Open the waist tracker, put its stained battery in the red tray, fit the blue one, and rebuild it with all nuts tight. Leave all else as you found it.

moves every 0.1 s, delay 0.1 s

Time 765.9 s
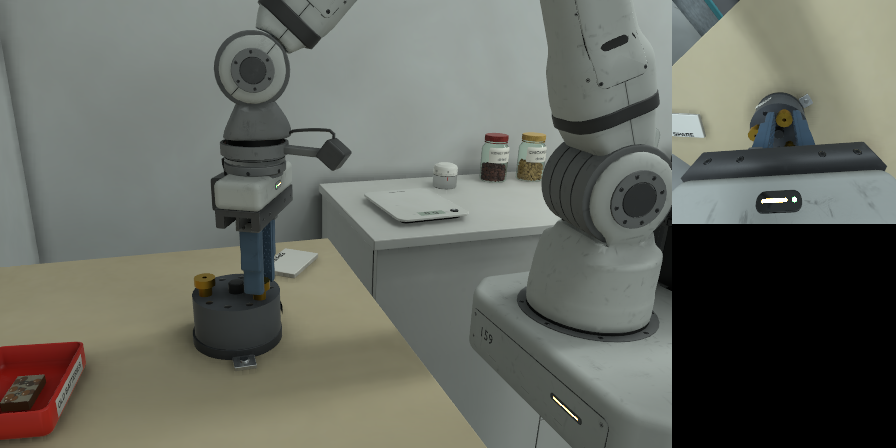C519 R480569392500600500477500403022e548448404

hold
hold
R500500500500509500490
R500500500500525500500
R500500500500541500500
R500500500500552500500
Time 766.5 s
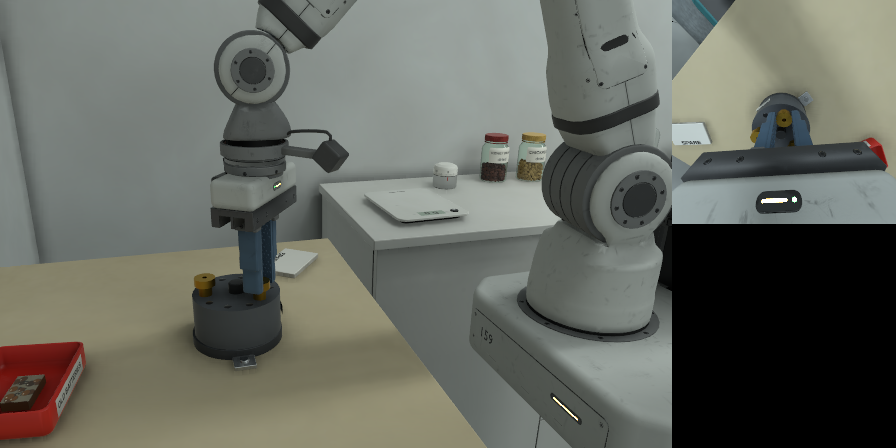C519 R480569392500600500461500408021e548448404

R500500500500557500500
R500500501500558500500
R500500501500559500500
R501500501500559500500
R501500501500559500500
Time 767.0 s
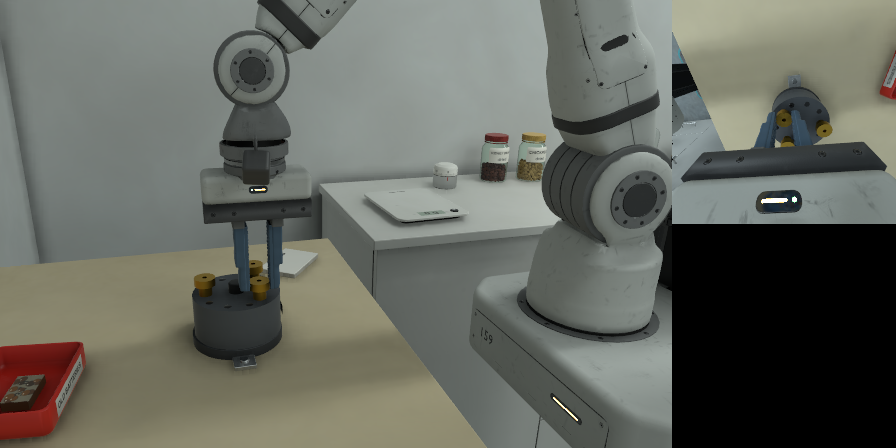C519 R480569392500600500401500488021e548448404

R501500501500559500500
R501500501500559500500
R501500501500559500500
R501500501500559500500
R501500500500559500500
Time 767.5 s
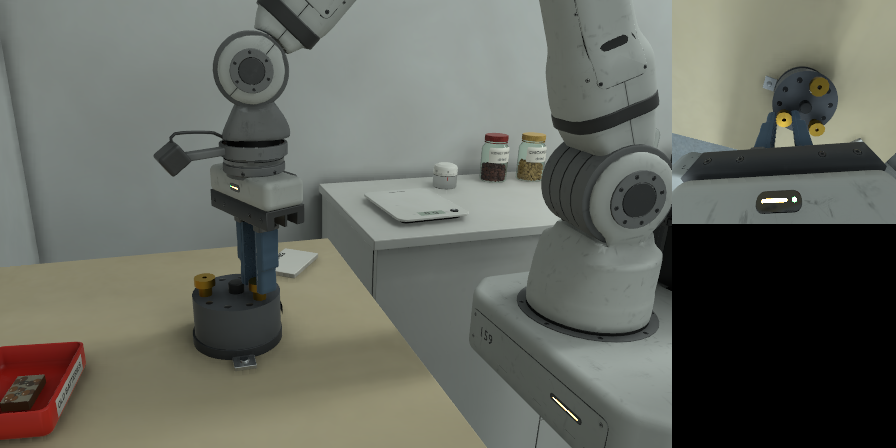C519 R479569392500600500445500584021e548448404

R501500500500559500500
R502500500500559500500
R502500500500559500500
R502500500500559500500
R501500500500559500500
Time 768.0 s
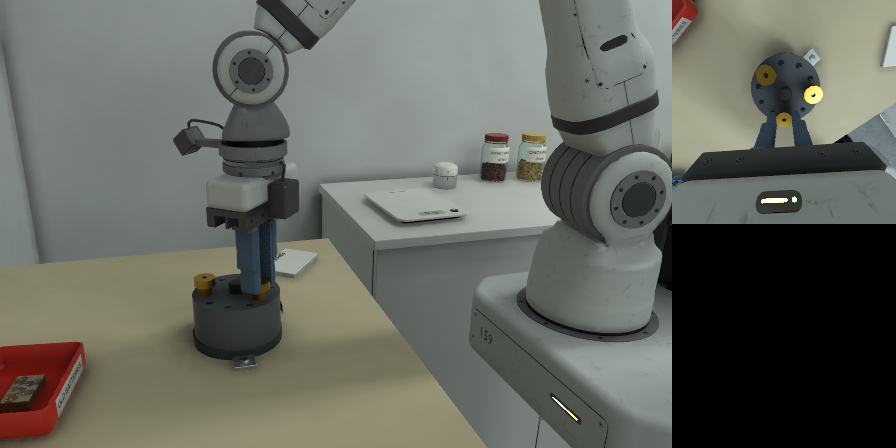C519 R479569393500600500551500586021e548448404

R501500499500559501500
R501500499500559501500
R501500499499559500500
R501500499499559500500
R501500499499559501500
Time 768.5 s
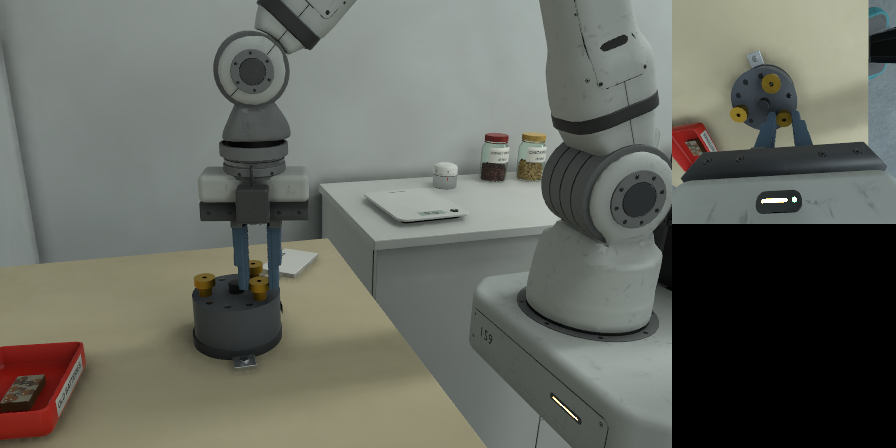C519 R480569393500600501600500493021e548448404

R501500499500555501500
R500500499500548500500
R500500499500533500510
R500500499500515500508
hold
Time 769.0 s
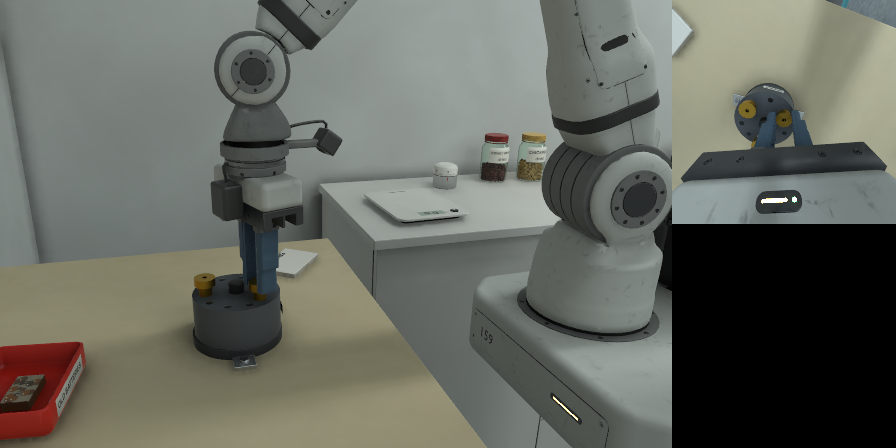C519 R480569393500600500555500417021e548448404

hold
hold
R500499501
R500499501500493500500
R500500500500482500500
